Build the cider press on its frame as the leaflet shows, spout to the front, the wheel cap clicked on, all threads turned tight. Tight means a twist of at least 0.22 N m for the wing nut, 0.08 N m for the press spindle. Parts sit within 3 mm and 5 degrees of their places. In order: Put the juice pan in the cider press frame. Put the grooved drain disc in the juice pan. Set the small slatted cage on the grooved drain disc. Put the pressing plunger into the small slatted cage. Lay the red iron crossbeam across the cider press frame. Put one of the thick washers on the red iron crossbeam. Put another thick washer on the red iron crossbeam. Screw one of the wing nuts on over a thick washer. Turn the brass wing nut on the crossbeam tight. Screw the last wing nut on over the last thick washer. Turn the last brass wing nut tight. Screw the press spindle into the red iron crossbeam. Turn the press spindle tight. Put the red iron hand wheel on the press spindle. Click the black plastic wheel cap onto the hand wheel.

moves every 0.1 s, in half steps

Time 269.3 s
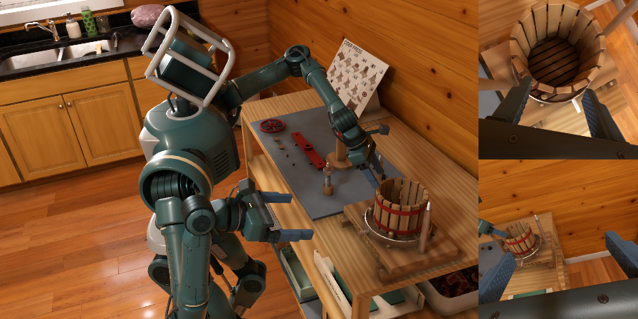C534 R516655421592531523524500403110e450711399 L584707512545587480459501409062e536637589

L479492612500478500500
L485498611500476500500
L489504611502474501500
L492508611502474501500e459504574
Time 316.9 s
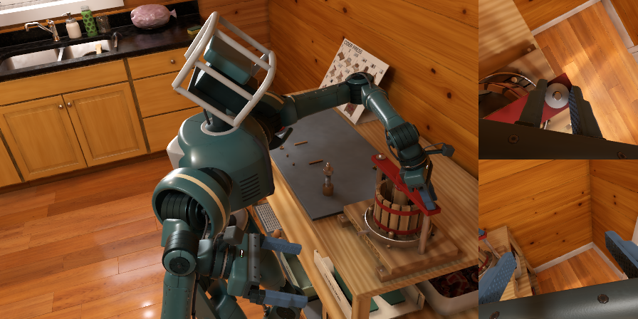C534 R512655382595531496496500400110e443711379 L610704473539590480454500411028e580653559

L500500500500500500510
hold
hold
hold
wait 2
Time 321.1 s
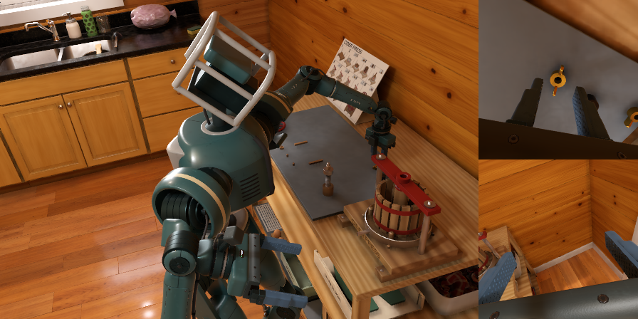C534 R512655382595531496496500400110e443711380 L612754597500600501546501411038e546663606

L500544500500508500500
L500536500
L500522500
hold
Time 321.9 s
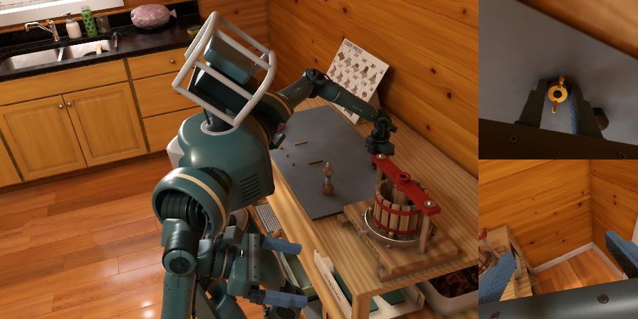C534 R512655382595531496496500400110e443711380 L612761597500600501543501410028e549665604

hold
hold
hold
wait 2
L499478497
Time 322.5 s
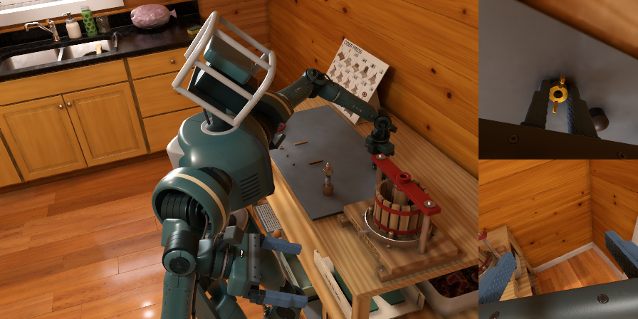C534 R512655382595531496496500400110e443711380 L611761597499600501543501410021e549665604

L498456492
L497434473
L493424454
L489416442
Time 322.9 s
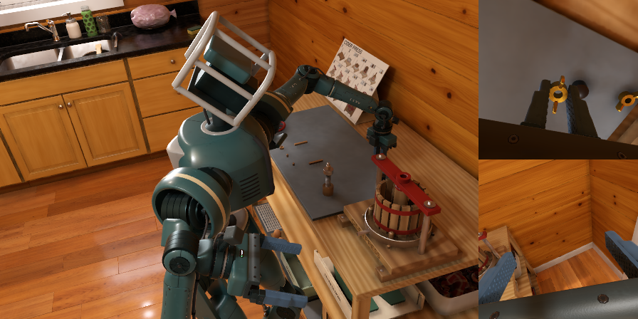C534 R512655382595531496496500400110e443711380 L611747590500600501543501410021e544662607

L487416438
L487416435
L488420433
L486420432
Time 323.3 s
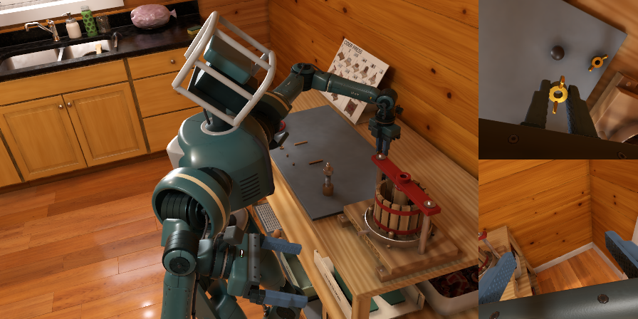C534 R512655382595531496496500400110e443711380 L608729576500600501544501410021e541660609

L485422429
L482424427
L481428426
L478428422
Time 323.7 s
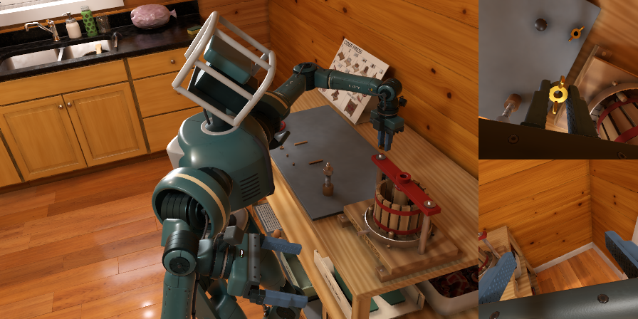C534 R512655382595531496496500400110e443711380 L604713560500600501544501410021e544660607

L477430421
L472436420
L471444419497500501500
Re500500500 L469460428e531486475
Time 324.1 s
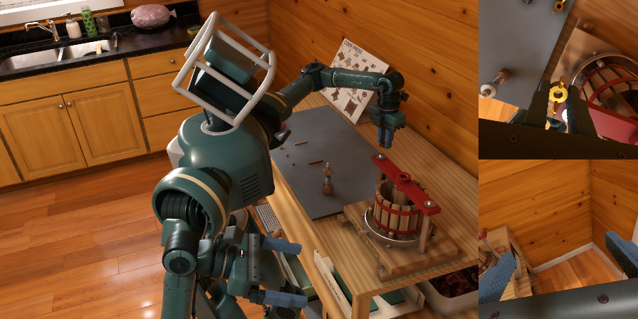C534 R512655382595531496496500400110e443711380 L598700543500600500544500410021e551659603

L471474439
L476488454
L479500464
L488502479
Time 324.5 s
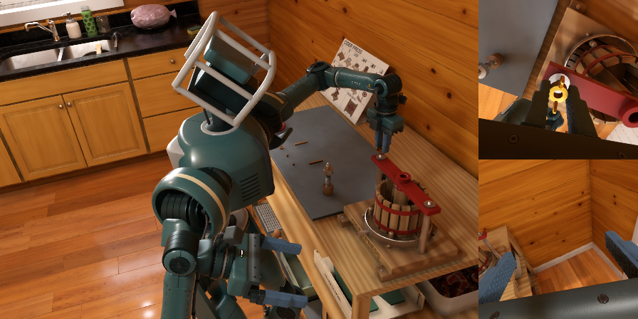C534 R512655382595531496496500400110e443711380 L593698534500600500544500410021e555657599

hold
hold
L500500500
L500502500
L500510500
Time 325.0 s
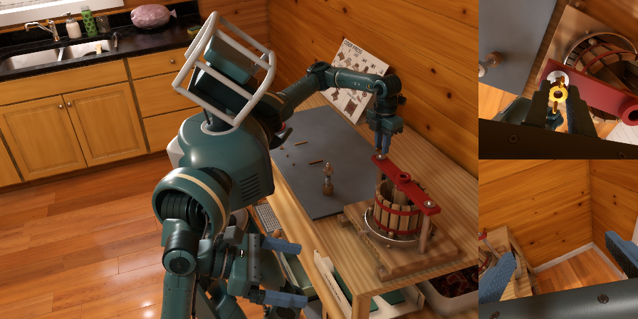C534 R512655382595531496496500400110e443711380 L593698534500600499544499410021e556657599

L499520502503500499500
L500522500
L500518500501502498500
L500510500500524500500
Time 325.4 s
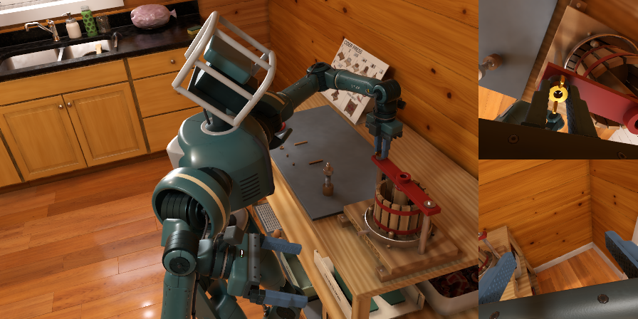C534 R512655382595531496496500400110e443711380 L593701534501600500542500409021e556658599

L500506500500552500500
L500506500500584500500
L500506500499606502500
L500506500501618503500
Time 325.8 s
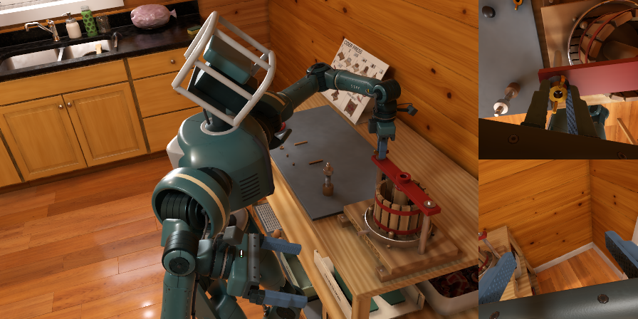C534 R512655382595531496496500400110e443711380 L593702534500600500479500402021e555658599

L499504502502622501500
L499504502500622500500
L499504502500622500500e497498501
L499504502502622501500
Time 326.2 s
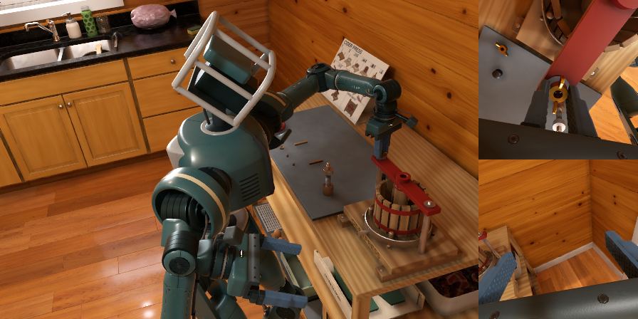C534 R512655381595531496496500400110e443711380 L593702534500600500412500453021e556658599

L499504502502624501500
L499504502502624501500
L499504502502622501500
L501504503501624503500
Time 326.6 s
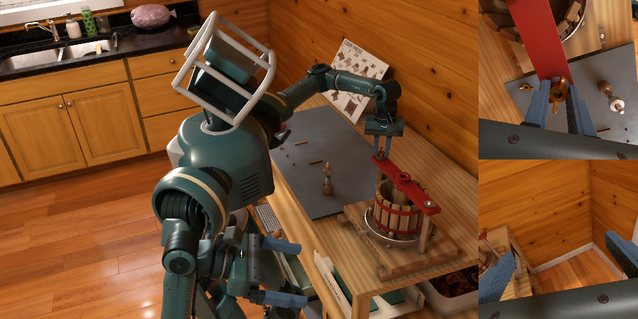C534 R512655382595531496496500400110e443711380 L593702534500600500408500539021e556659599

Re501500498 L501504503501624503500e500494500
L501504503502622501500
L501504503500624500500
L502504501502622501500
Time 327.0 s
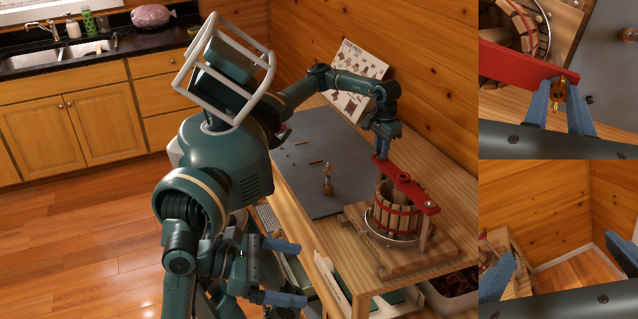C534 R512655382595531496496500400110e443711380 L593702534500600501472499596021e556658599

L502504501502622501500
L502504501500622500500
L502504501500620500500
L502504501502598501500
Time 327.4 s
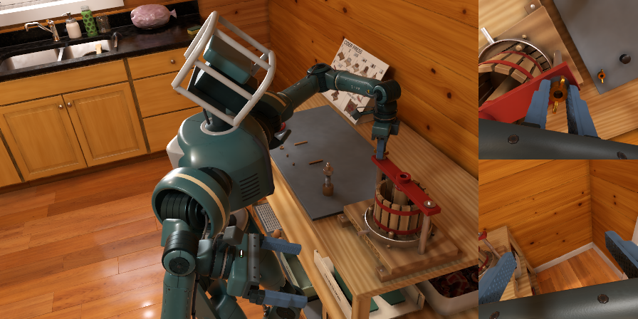C534 R512655382595531496496500400110e443711380 L593702534500600501554499584021e556659599

L502502501502572501500
L502498501500540500500
L502494501
L500492500
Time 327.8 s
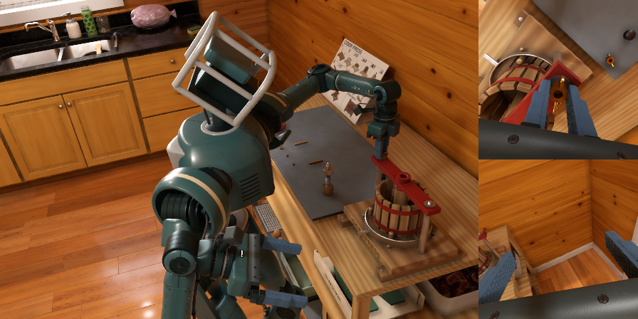C534 R512655382595531496496500400110e443711380 L593702534500600501573499568021e556659598

hold
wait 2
L502492501500500500510
hold
hold
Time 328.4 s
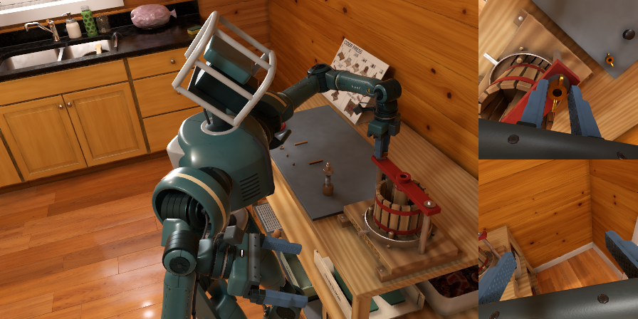C534 R512655382595531496496500400110e443711380 L593701534500600501573499568031e556659598

hold
L498496499
L498484499
L497478498
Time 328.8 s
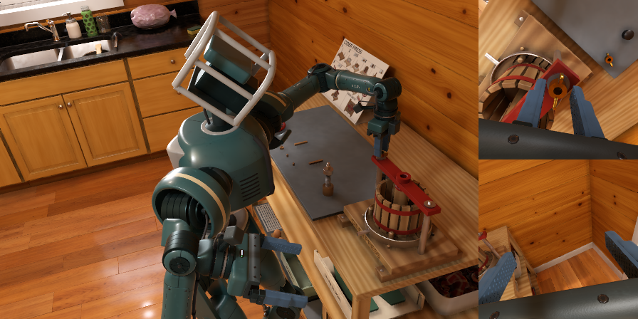C534 R512655382595531496496500400110e443711380 L593699534500600501573499568031e556659598

L496480495e502490497
L491488492500502500469
L485494487
L481500485
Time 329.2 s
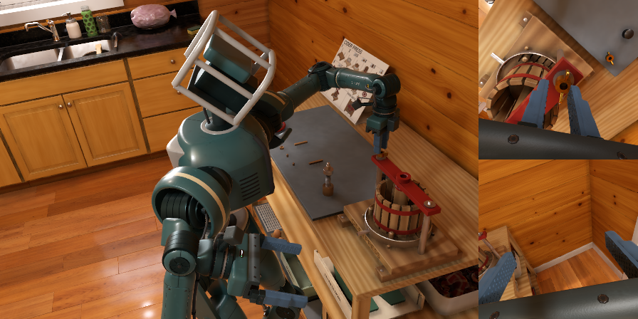C534 R512655382595531496496500400110e443711380 L591696532500600501574499568020e557657598

L482504483
L485510487
L487516498
L491516513500490500500
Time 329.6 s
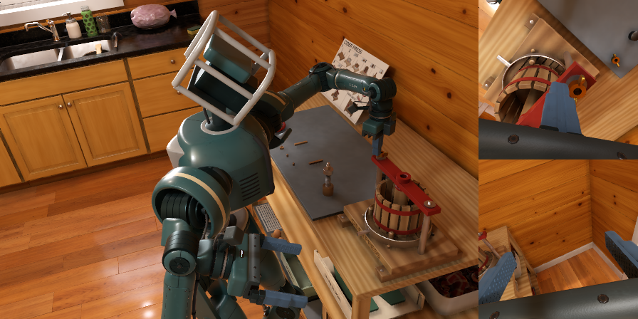C534 R512655382595531496496500400110e443711380 L588698530500600501574499568000e557658597

L491512528500474500500
L498506538500458500500
L512502542500448500500
L530500538500444500500
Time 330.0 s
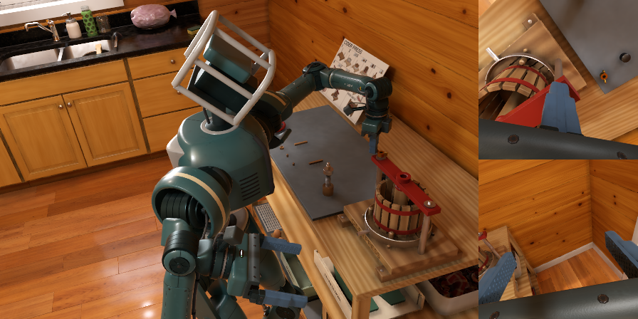C534 R512655382595531496496500400110e443711380 L588700537500600501553499585000e552658602

L545500526500442500500
L549500502498442499500
L546500478500442500500
L535500463501442498500
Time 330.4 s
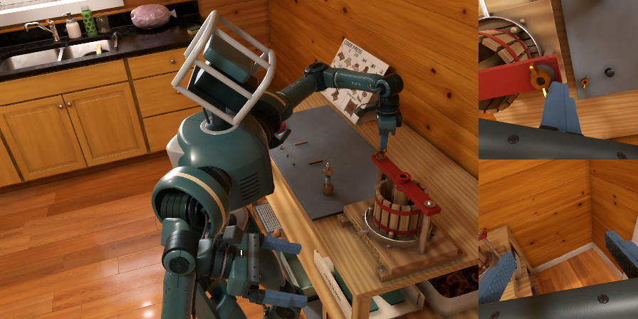C534 R512655382595531496496500400110e443711380 L597700538499600501513499599000e555658599

L516500453501442498500e533494467
L492500451499442497500e523492477
L472500456498442499500e513492485
L457500475500442500500
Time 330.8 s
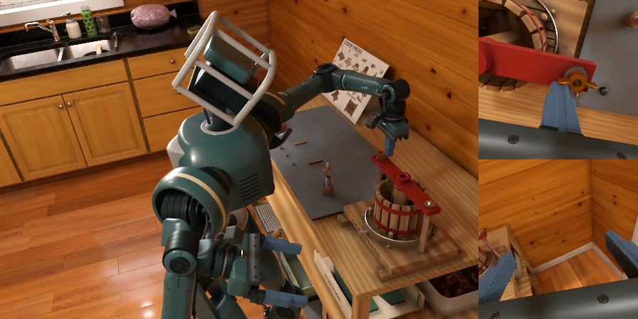C534 R512655382595531496496500400110e443711380 L597700529500600501471499596000e560657594

L449500496500442500500
L451500518500442500500
L465502537499440502500
L484502547499440502500
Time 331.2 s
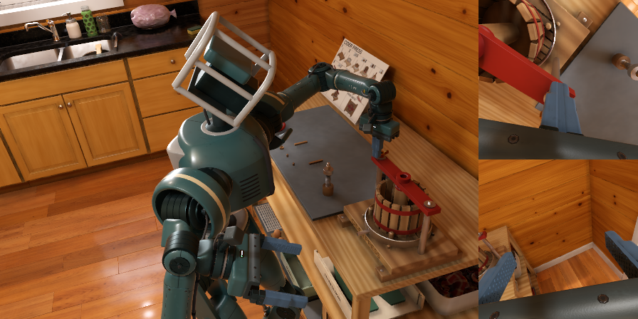C534 R512655381595531496496500400110e443711380 L588700531500600501434500575000e556658599

L504500551500442500500
L527500543500442500500
L544500528500442500500
L552500506500442500500
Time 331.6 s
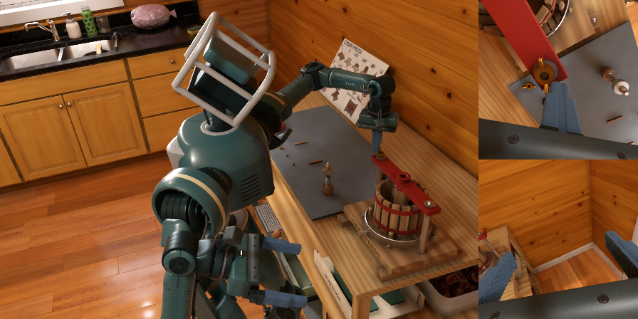C534 R512655382595531496496500400110e443711380 L592700540500600500409500541000e551658602

L549500482500442500500
L535500463501442498500
L516500453501442498500
L494500452501442498500
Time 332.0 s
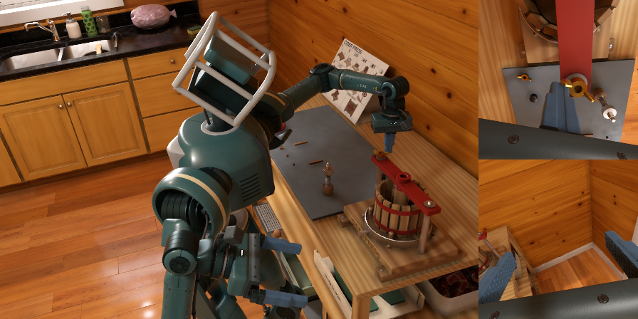C534 R512655382595531496496500400110e443711380 L599700534500600501400500499000e558658596

L475500456500442500500e516494484
L459502472498442499500e500494500
L450500492498442499500e484498516
L451502515500442500500e472500527
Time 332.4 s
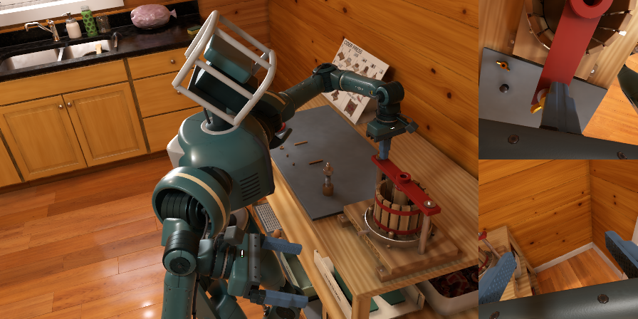C534 R512655382595531496496500400110e443711380 L592700528500600501409501458000e559657595

L463500536500442500500
L483500546499442502500
L503500553499440502500
L525502544500440500500
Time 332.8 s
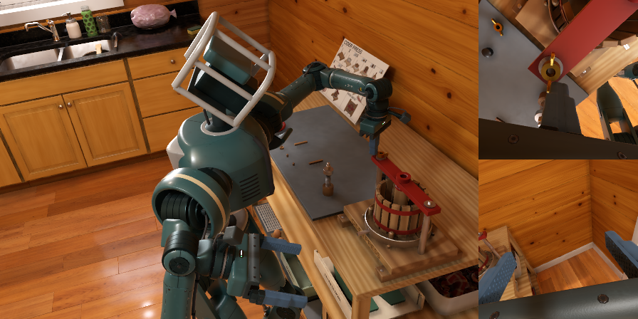C534 R512655382595531496496500400110e443711379 L588700536500600500435500424000e552658602

L543500529502440501500
L550500508500442500500
L549500485501442498500
L537500467501442498500
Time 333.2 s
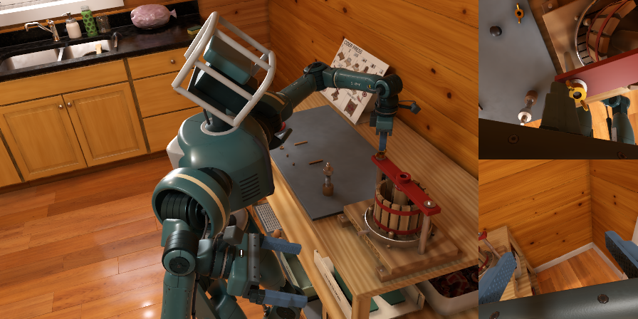C534 R512655382595531496496500400110e443711380 L597700539500600501473500404000e554658600

L518500452501442498500
L496500449500442500500
L476500454498442499500
L460502470500442500500
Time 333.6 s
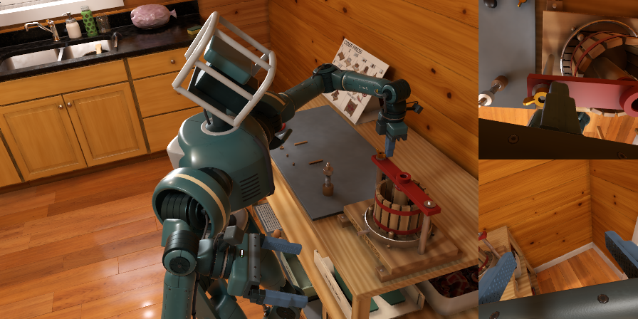C534 R512655382595531496496500400110e443711380 L597700529500600501516501401000e560658594

L450502492500442500500
L452502513500442500500
L462500534500444500500
L480500547500456500500
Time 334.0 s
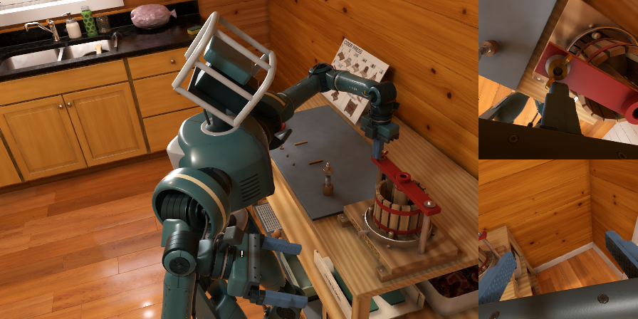C534 R512655381595531496496500400110e443711379 L588701531500600500555500416000e556658598

L501500552500478500500
L518500544
L528500529
L525500517
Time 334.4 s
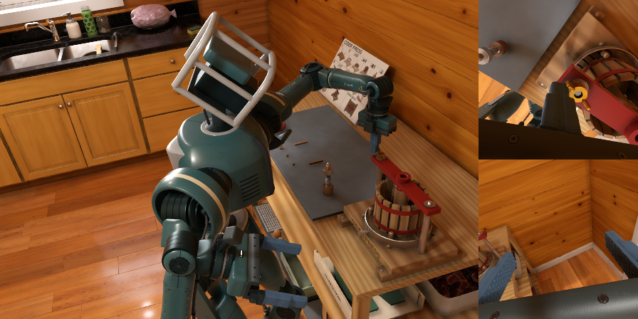C534 R512655382595531496496500400110e443711380 L590701540500600500563500422000e550659603

L513500506502500501500
hold
L500500500500500500500
hold
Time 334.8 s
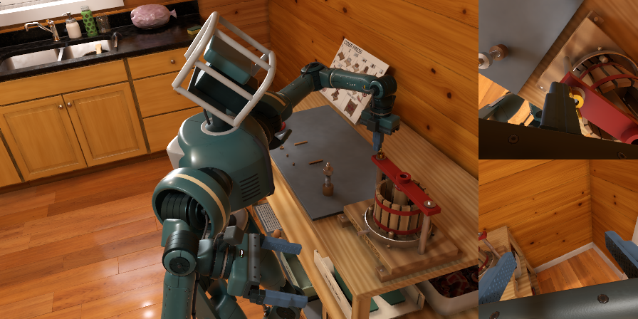C534 R512655382595531496496500400110e443711380 L592701541500600501563501422000e551659602

hold
L497488498
L496478495
L501478484
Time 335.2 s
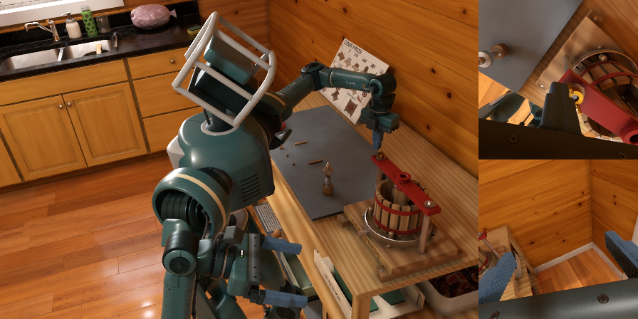C534 R512655382595531496496500400110e443711380 L591699540500600501563501422000e551658602

L507488476500500500535e520492482
L509496470e522490481
L508500474
L504504483
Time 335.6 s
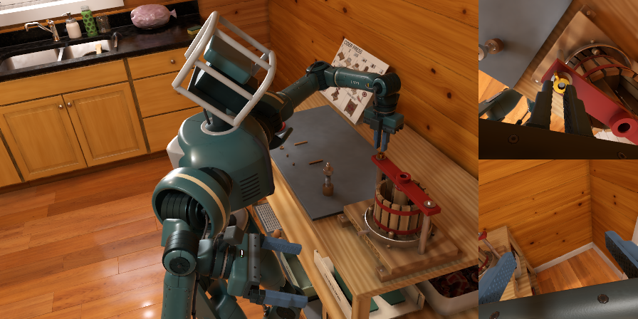C534 R512655382595531496496500400110e443711380 L593697535500600501563501422019e556657599

L502508494
L500516500
L500522500
L502524501
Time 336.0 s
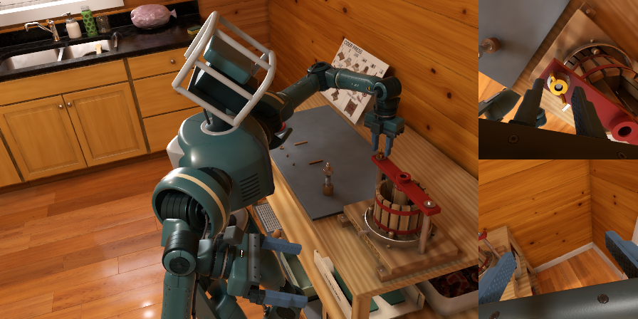C534 R512655382595531496496500400110e443711380 L593700534500600501563501422035e556657598

L502520501
L500512500
hold
hold
L500500500500500500465
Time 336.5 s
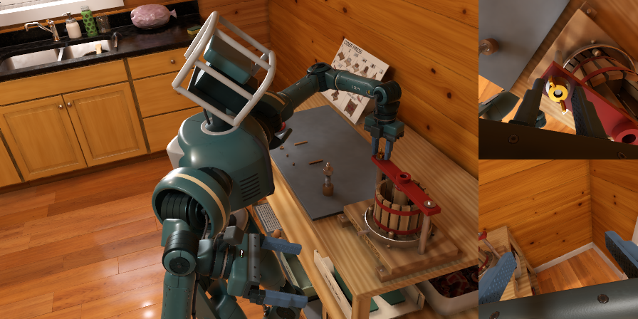C534 R512655382595531496496500400110e443711380 L593703534500600501563501422035e556658599

hold
hold
hold
hold
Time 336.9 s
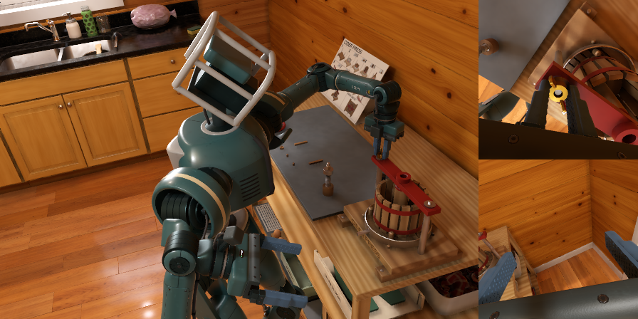C534 R512655382595531496496500400110e443711380 L593703534500600501563501422021e556658599

hold
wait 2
L500500500500526500500
L500500500500556500500
L500500500500582500500
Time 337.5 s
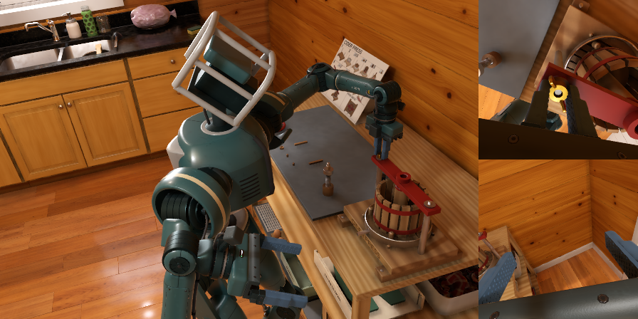C534 R512655382595531496496500400110e443711380 L593703534500600501546501411021e556658599

L500500500500596500500
L500500500500604500500
L500500500500604500500
L500500500502588501500
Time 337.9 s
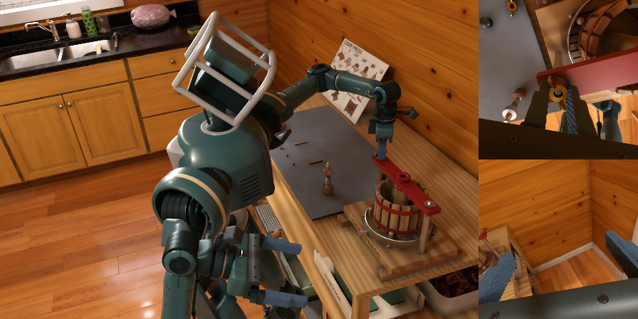C534 R512655382595531496496500400110e443711380 L593703534500600501476501403021e556659599

L499500502502572501500
L500500500500544500500
hold
hold
